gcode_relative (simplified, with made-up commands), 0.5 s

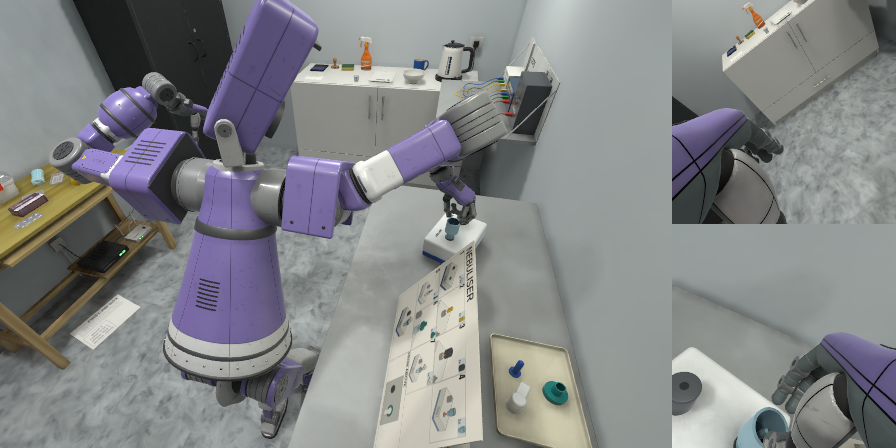R 385 -481 169, 0 0 -100, -31 -95 0, 25, tips 15 28 124, 24 68 125, 6 68 125, -10 40 65. L 441 372 307, 0 0 -100, -100 0 0, 96, tips 15 12 123, 21 -106 124, 4 -106 125, -13 -107 122. Base. Camera -438 -383 814, 71 24 -66, 29 -96 -4

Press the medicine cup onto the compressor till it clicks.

T1 G91 G1 X-0.8 Y0.0 Z-11.0 A0.0 B0.0 C0.0 S17.7
T1 M100 (thumb) 0.1 6.4 -1.3
T1 M100 (index) -0.2 -3.2 -0.1
T1 M100 (middle) -0.1 -3.9 -0.6
T1 M100 (ring) 0.0 0.0 -1.7
